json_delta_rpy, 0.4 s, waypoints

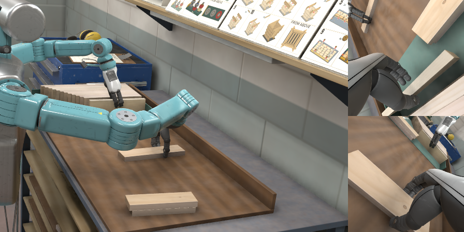R 603 -128 29, 0 0 -100, -5 100 0, 56, tips 15 10 124, 21 80 126, 4 81 126. L 582 301 72, 31 39 -87, -13 92 36, 36, tips 15 -21 125, 21 -72 126, 5 -72 125. Base. Camera -123 -1660 696, 42 85 -31, 90 -42 10

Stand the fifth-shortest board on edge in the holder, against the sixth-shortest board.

{"right": {"position": {"x": -1.9, "y": 2.0, "z": 12.3}, "rotation": {"roll": 0.6, "pitch": 0.0, "yaw": 0.2}, "grip": 0.38, "thumb": {"thumb_x": 3.1, "thumb_y": 41.7, "thumb_z": -10.9}, "index": {"index_x": -1.2, "index_y": -26.6, "index_z": -6.2}, "middle": {"middle_x": 1.0, "middle_y": -15.7, "middle_z": -4.1}}, "left": {"position": {"x": -0.2, "y": -1.9, "z": 2.2}, "rotation": {"roll": 16.6, "pitch": -0.8, "yaw": 6.0}, "grip": 0.64, "thumb": {"thumb_x": 0.0, "thumb_y": 12.7, "thumb_z": 0.0}, "index": {"index_x": 0.0, "index_y": -13.0, "index_z": -0.1}, "middle": {"middle_x": 0.0, "middle_y": -13.2, "middle_z": 0.0}}, "base": {"forward": 0.1, "left": 0.0, "turn_left": 0.0}}
